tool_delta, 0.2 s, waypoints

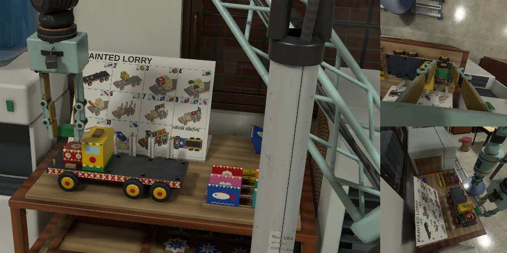R -284 564 1258, 2 100 5, -99 1 14, 51. Camera 756, 2 40 92, 100 -4 0

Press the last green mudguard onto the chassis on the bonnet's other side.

R503502542498500500492
